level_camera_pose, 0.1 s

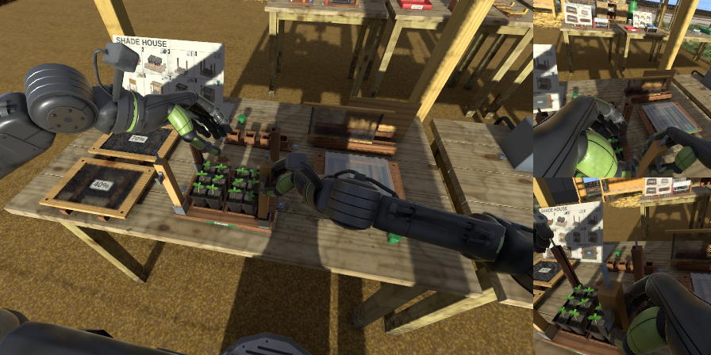R 0 423 334, -69 71 15, 19 -1 98, 17, tips 17 30 124, 22 62 124, 4 63 125, -13 57 122, -28 58 109. L -87 296 344, 68 72 -11, -17 1 -98, 42, tips 15 -18 124, 21 -75 126, 3 -76 125, -13 -76 122, -28 -78 110. Base. Head 11 50. Camera 607, 0 76 64, 100 0 0
R500606334431571515519499598017t500500500i500500500m500500500r500500500l500500500 L478574336568572489483501402042t500500500i500500500m500500500r500500500l500500500 B500500500 E500500

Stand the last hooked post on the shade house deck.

R500610334431571514519499598002t498513496i499491497m500495498
